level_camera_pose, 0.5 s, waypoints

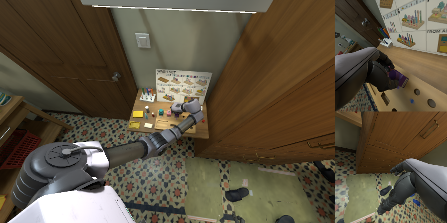R 310 772 -224, 0 100 0, 71 0 70, 96, tips 15 -12 123, 26 105 124, 5 106 125, -16 106 122, -40 102 103. L 74 754 436, -1 100 0, 82 1 -58, 34, tips 15 -22 124, 23 -72 125, 5 -71 125, -11 -40 66, -27 -38 59. Base. Head 45 60. Camera 856, 0 87 50, 100 0 0
R578693194500600500571500570096t500500500i500500500m500500500r500500500l500500500 L519688359499600500582501442034t500500500i500500500m500500500r500500500l500500500 B500500500 E500500

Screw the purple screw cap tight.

L520688359499600500582501442024t500495500i500506500m500505500
